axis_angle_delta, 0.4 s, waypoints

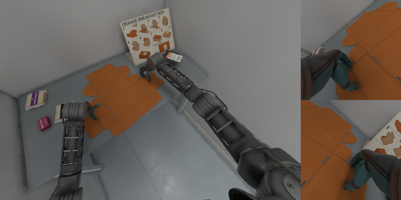R 726 -220 819, -10 -7 -99, 95 29 -11, 62, tips 14 9 124, 21 87 125, 4 84 125, -12 85 122. L 595 189 821, -12 1 -99, -97 -23 11, 60, tips 15 -9 124, 21 -84 126, 4 -84 125, -12 -85 122. Base. Camera 221 -27 1436, 45 -20 -87, -41 -91 0

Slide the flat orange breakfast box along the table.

right position: -4.1 -1.8 -0.4; rotation: -0.02 0.13 -0.99 4.9; gripper: 6.0; thumb: 0.0 0.0 0.0; index: 0.0 -0.4 0.0; middle: 0.0 0.0 0.0; ring: 0.0 -0.1 0.0
left position: 0.1 -0.8 -0.4; rotation: 0.12 0.34 -0.93 1.4; gripper: 6.0; thumb: 0.0 0.0 0.0; index: 0.0 0.0 0.0; middle: 0.0 0.0 0.0; ring: 0.0 0.0 0.0
